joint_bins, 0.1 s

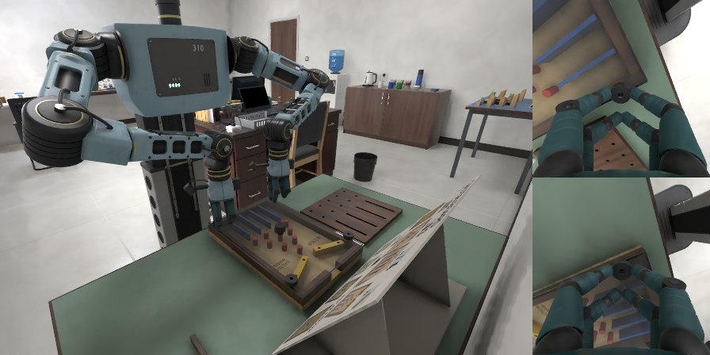R joints 63 28 -104 113 57 -77 -65, 313 -50 845, 0 -1 -100, -92 39 0, 20, tips 19 -17 131, 19 19 131, -19 9 128, -19 -7 128. L joints 55 54 -96 124 52 -74 46, 312 168 843, 0 0 -100, -86 51 0, 19, tips 19 17 130, 19 -19 131, -19 -5 126, -19 7 127. Torso joints 781. Base. Camera 859 -374 1256, -68 61 -41, 67 74 -2

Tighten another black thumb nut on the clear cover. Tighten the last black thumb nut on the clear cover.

122 131 135 128 125 125 166 12 128 128 128 128 128 128 128 128 128 128 127 128 134 124 122 126 131 131 86 10 128 129 128 128 127 129 128 127 129 128 129 129 128 128 128 128
